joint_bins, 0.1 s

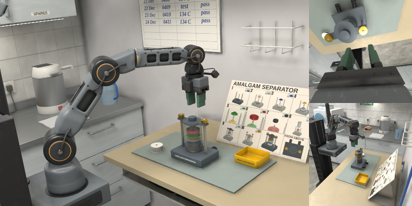R joints 27 31 62 0 86 155, 536 -242 274, 0 0 -100, -3 -100 0, 40. Torso joints 536. Base. Camera -457 -1121 690, 63 72 -29, 73 -68 -9

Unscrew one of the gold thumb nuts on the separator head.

128 129 127 129 128 135 109 128 128 128 128
